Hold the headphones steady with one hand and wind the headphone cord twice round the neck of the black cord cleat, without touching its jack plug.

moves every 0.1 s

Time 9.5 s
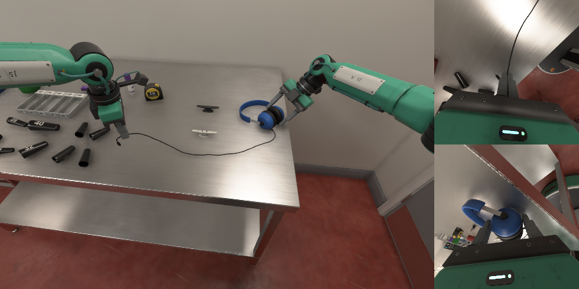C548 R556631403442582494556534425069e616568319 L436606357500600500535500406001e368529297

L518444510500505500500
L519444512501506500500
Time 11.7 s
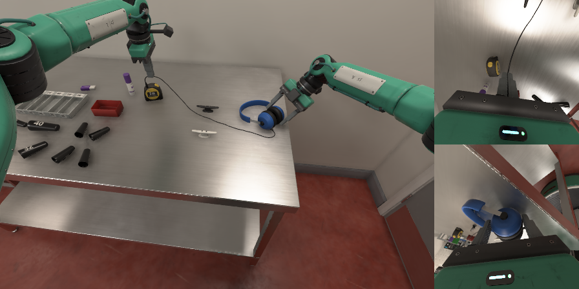C548 R556631402442581494556534425069e616567319 L441603424500600508492508401001e413543329

L507526451493505500500
L509517455495504500500
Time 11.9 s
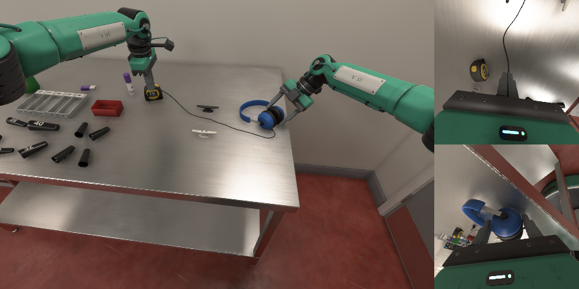C548 R556630402442581494556534425069e616567319 L443609414500600503489503401001e405542327

L508511464497503500500
L504505481
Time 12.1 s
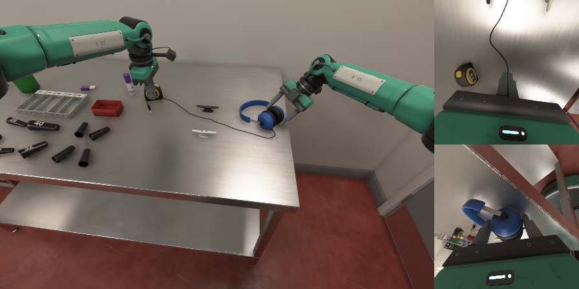C548 R556631403442581494556534425069e616568319 L445612406500600501486501401001e400541325

L501500493
hold
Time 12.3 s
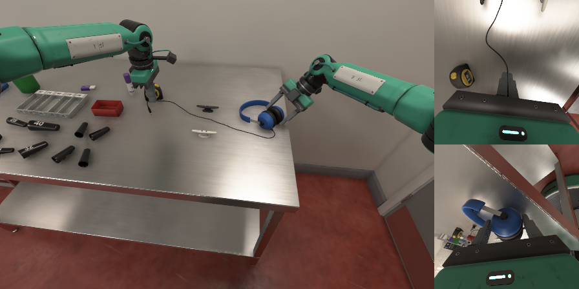C548 R556631403442581494556534425069e616568319 L445613405500600501486501401001e399541324

hold
hold
